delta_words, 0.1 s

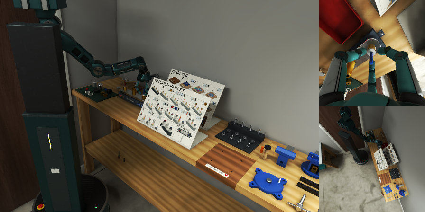R -73 680 1539, 0 100 0, -38 0 -92, 33, tips 0 -25 153, 22 12 153, -22 12 152. Base. Camera 791, 2 45 89, 100 -5 0

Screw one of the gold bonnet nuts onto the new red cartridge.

R up 27 open 1i500500500m500500501 B500500500
